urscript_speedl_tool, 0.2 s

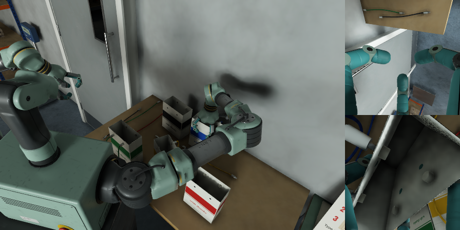R 205 782 736, 0 100 -1, -63 0 -78, 64, tips 0 -49 147, 26 22 145, -29 21 145. L -393 582 762, 33 86 39, -12 45 -89, 39, tips 0 28 132, 24 -13 132, -24 -14 132. Base. Camera 1801, 4 68 73, 100 -6 0

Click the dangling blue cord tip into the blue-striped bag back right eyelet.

speedl(in_tool([-0.002, 0.006, 0.057, 0.00, 0.00, 0.00]), a=5) # right
rq_move(168) # right
set_thumb([0.000, -0.042, 0.006]) # right
set_index([0.011, 0.020, 0.005]) # right
set_middle([-0.018, 0.032, 0.007]) # right
speedl(in_tool([0.000, 0.000, 0.000, 0.00, 0.00, 0.00]), a=5) # left
rq_move(185) # left
set_thumb([0.000, 0.000, 0.000]) # left
set_index([0.000, 0.000, 0.000]) # left
set_middle([0.000, 0.000, 0.000]) # left
set_base([0.000, 0.000, 0.00])
